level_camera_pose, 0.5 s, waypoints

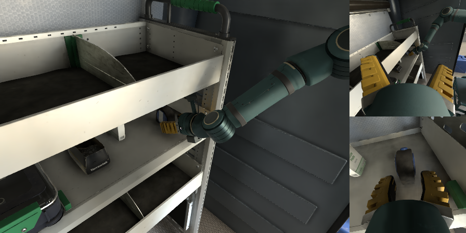R 18 419 610, -59 44 68, 75 0 66, 52. L -125 122 67, 31 7 95, 86 42 -31, 87. Camera 1261, 3 54 84, 100 -5 0
R504605403441544568575500566052 L469530267531507595586542469087

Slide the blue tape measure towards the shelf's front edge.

R499605409441544568575500566050
